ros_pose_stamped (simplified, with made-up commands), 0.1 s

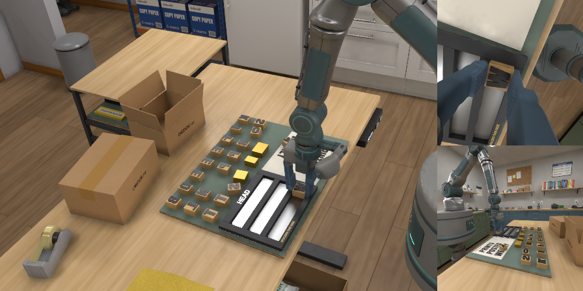R 427 -119 37, 0 0 -100, -96 29 0, 35. Base. Camera 362 856 982, 23 -75 -62, -97 -21 -10
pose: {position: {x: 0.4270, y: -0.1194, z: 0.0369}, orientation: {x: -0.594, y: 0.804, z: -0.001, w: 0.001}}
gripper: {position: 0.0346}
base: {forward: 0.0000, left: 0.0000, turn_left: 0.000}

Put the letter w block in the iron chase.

pose: {position: {x: 0.4259, y: -0.1200, z: 0.0329}, orientation: {x: -0.591, y: 0.807, z: 0.000, w: 0.000}}
gripper: {position: 0.0447}
base: {forward: 0.0001, left: -0.0001, turn_left: 0.000}
